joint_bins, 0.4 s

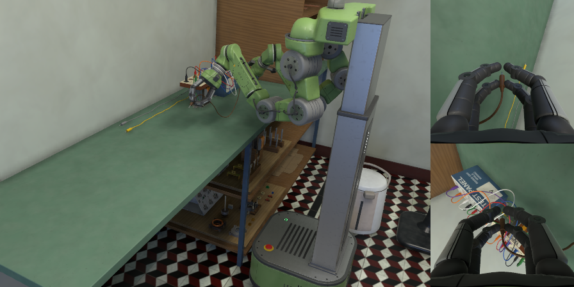R joints -23 -32 59 117 92 131 8, 457 -212 167, 66 -41 -63, -25 67 -70, 3, tips 18 -10 147, 18 9 147, -18 11 147, -18 -11 147. L joints -22 -16 77 70 72 148 -31, 517 204 153, 36 59 -73, 71 34 62, 3, tips 18 9 147, 18 -9 146, -18 -11 147, -18 11 147. Torso joints 590. Base. Camera -296 1588 742, 41 -80 -44, -88 -47 3

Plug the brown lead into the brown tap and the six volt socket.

133 158 133 110 108 119 145 6 128 128 128 128 128 128 128 128 128 128 129 127 116 132 114 163 139 126 164 6 128 128 128 128 128 128 128 129 127 128 127 127 128 128 128 128
